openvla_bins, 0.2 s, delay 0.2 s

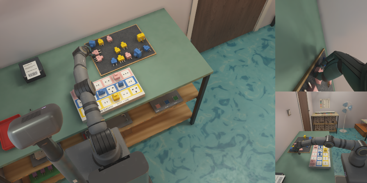R -284 -239 1785, 50 23 84, -44 -76 47, 7, tips 12 26 105, 13 53 106, 5 37 62. Base. Camera 1415, -3 -52 -85

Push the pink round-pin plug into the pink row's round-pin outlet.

120 128 109 131 111 154 0 127 125 129 127 131 129 128 128 127 128 128 128
